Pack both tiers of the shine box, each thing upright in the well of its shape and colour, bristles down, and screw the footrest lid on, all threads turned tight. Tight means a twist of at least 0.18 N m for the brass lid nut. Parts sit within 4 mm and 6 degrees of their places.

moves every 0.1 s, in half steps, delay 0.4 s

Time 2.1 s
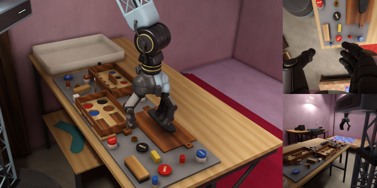C530 R512652476500600500595500532079t500442676i530544678m500544678r470544678e450493512

R512596504500544498500t500502500i500499500m500499500r500499500
R506586500498538498500t500503500i500499500m500499500r500499500
R502570500498532498500i500503500m500503500r500503500
R500552500500524498500i500502500m500502500r500502500
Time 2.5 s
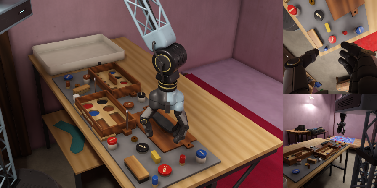C530 R523668480499600500600501501066t500452676i530542678m500542678r470542678e462512518

R498532498500514498500
hold
hold
hold
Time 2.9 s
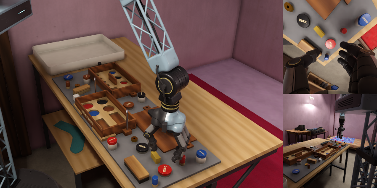C530 R526688481499600500595501469060t500456676i530539678m500539678r470539678e468529520

R500500500
hold
hold
R502522502
